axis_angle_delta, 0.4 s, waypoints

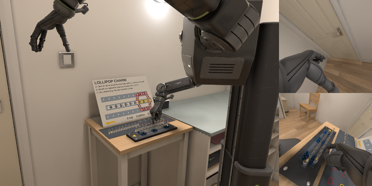R 200 -414 33, -27 11 -96, 76 63 -14, 0, tips 27 66 79, 24 93 101, 5 34 54, -8 32 49, -18 32 46. L 569 70 461, 0 0 -100, -100 0 0, 81, tips 13 10 103, 18 -89 104, 3 -89 105, -11 -90 102, -24 -88 86. Base. Camera 238 682 466, 7 -97 -23, -100 -8 1

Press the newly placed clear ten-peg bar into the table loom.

right position: -0.4 0.4 -0.1; rotation: -0.55 -0.80 0.24 0.1; thumb: 0.0 0.0 0.0; index: 0.0 0.0 0.0; middle: 0.0 0.0 0.0; ring: 0.0 0.0 0.0; little: 0.0 0.0 0.0
left position: 0.0 0.0 0.0; rotation: -0.61 -0.78 0.16 0.1
base: 0.0 0.0 0.0
